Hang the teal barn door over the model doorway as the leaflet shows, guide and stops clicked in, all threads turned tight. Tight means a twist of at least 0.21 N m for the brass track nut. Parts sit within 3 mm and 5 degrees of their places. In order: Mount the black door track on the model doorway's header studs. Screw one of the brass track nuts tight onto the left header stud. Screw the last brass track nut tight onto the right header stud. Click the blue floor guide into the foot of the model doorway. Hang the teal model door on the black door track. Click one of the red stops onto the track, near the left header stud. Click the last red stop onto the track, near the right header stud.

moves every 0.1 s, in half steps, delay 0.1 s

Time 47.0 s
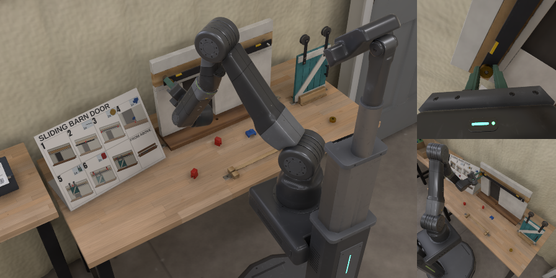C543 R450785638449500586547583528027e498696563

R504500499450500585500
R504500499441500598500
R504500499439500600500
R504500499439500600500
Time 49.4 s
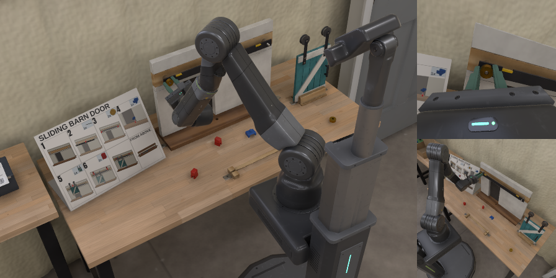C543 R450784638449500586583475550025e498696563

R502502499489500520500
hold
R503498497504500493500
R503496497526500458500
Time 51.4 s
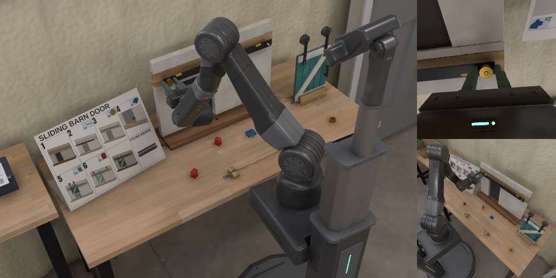C543 R450785638449500586414508449035e498696563

R504498499559500400500
R502498499559500400500
R502498499559500402500
R502498499559500402500
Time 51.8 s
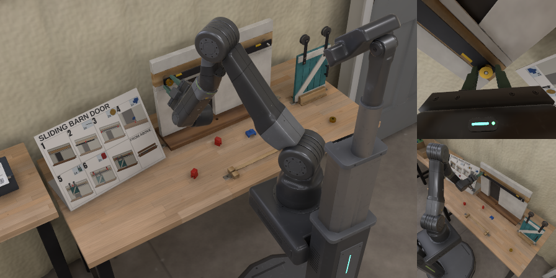C543 R450785638449501586452582471035e498696563

R504498499559500402500
R503498497559500402500
R502498499556500407484
R502498499535500443500
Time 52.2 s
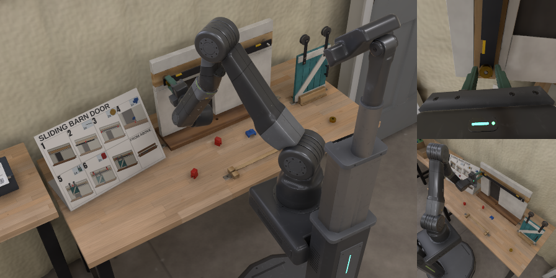C543 R450785638449500586524596514035e498696563

R502498499511500480500
hold
hold
hold
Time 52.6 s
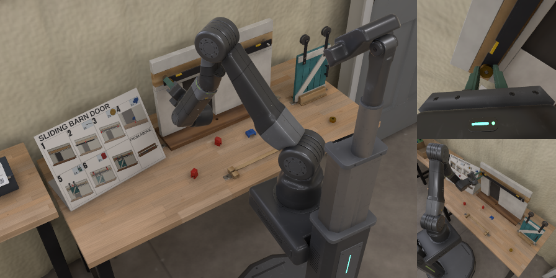C543 R450785638449500586548583528027e498696563

hold
R504498499501500502492
hold
R504498499500500500500
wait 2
R504500499476500541500
R504500499451500583500
R504500499442500596500
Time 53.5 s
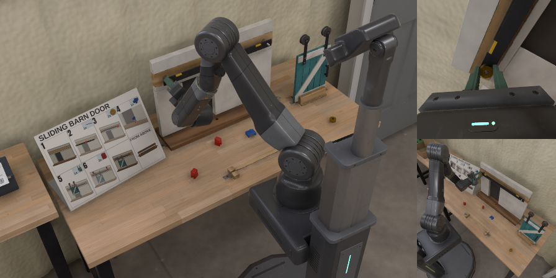C543 R450785638449500586536591522026e498696563

R504500499443500598500
R504500499443500598500
R504500499440500596500
R504500499440500596500
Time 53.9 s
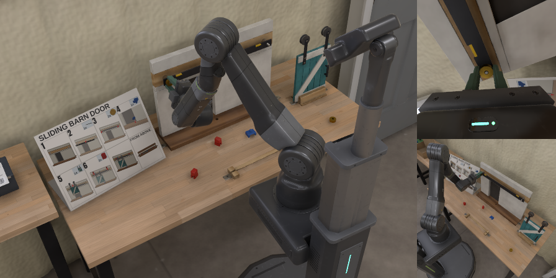C543 R450785638449499586465591480026e498696563

R501500498442500596504
R501500498442500596500
R501500498442500596500
R501500498442500596500
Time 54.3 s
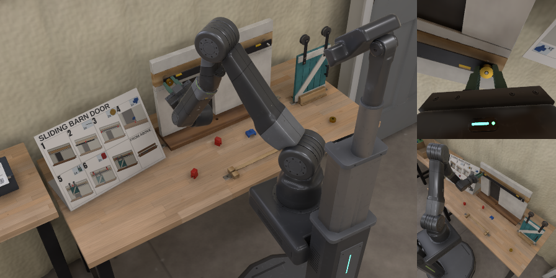C543 R450785638449500586418528451025e498696563

R501500498443500598500
R501500498443500598500
R501500498442500596500
R501500498442500596500
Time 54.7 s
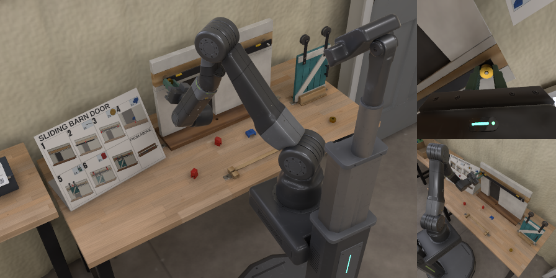C543 R450785638449500586428445457025e498696563

R502500499441500600500
R504498499441500600490
R504498501441500598490
R504500501441500598500
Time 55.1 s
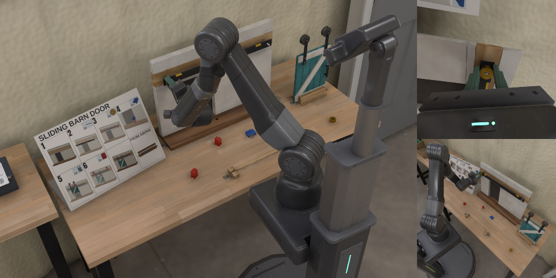C543 R450785638449500586488401493027e498696563

R504500499445500591500
R502500499466500559500
hold
R502500499
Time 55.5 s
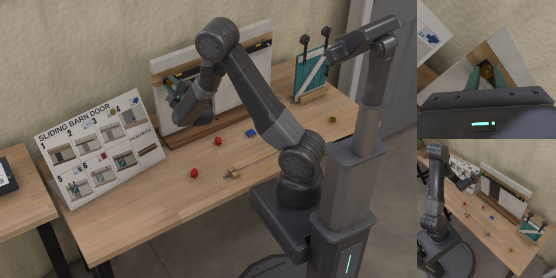C543 R450785638449500586547416528027e498696563

R502500499500500500500
hold
hold
R502500499484500525500
R502500499471500547500
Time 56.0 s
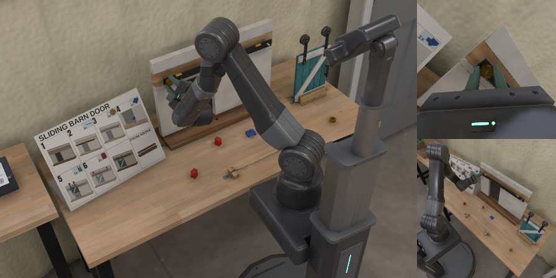C543 R450785638449500586551419530026e498696563

R502500499480500534504
R501500498491500515500
hold
hold
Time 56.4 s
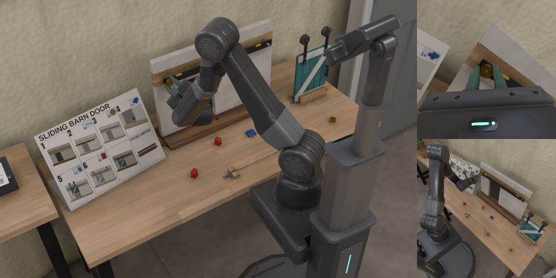C543 R450785638449500586565434539026e498696563

hold
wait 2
R501498498483500529500
R501498498470500551500
R501500498479500537500
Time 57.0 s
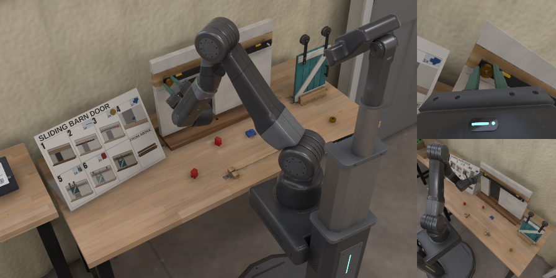C543 R450785638449500586573448544027e498696563

hold
hold
R500500500499500502510
R499500502499500502509
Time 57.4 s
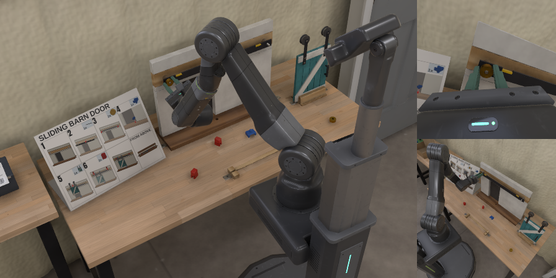C543 R450785638449500586578459546027e498696563

hold
hold
hold
hold
